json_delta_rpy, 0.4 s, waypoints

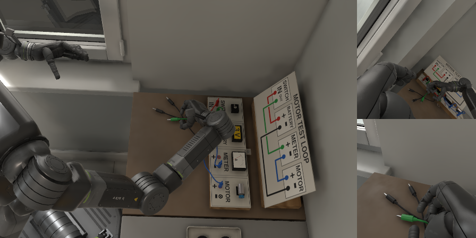R 509 -164 44, -39 39 -84, 70 71 0, 12, tips 17 28 107, 17 66 108, 6 44 74, -10 40 66, -21 39 60. L 309 165 190, 7 -99 -15, -100 -7 -6, 96, tips 15 12 123, 21 -106 124, 4 -106 125, -13 -107 122, -28 -104 102. Base. Camera -4 -612 1202, 38 34 -86, 73 -68 6

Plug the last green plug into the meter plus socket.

{"right": {"position": {"x": -1.0, "y": 23.4, "z": -30.2}, "rotation": {"roll": 0.0, "pitch": 0.0, "yaw": 2.3}, "thumb": {"thumb_x": -0.1, "thumb_y": -0.6, "thumb_z": 0.4}, "index": {"index_x": 0.0, "index_y": -0.3, "index_z": -0.1}, "middle": {"middle_x": 0.0, "middle_y": -0.1, "middle_z": -0.4}, "ring": {"ring_x": 0.0, "ring_y": 0.2, "ring_z": -0.4}, "little": {"little_x": 0.1, "little_y": 0.2, "little_z": -0.3}}, "left": {"position": {"x": 0.3, "y": 0.5, "z": -0.2}}}
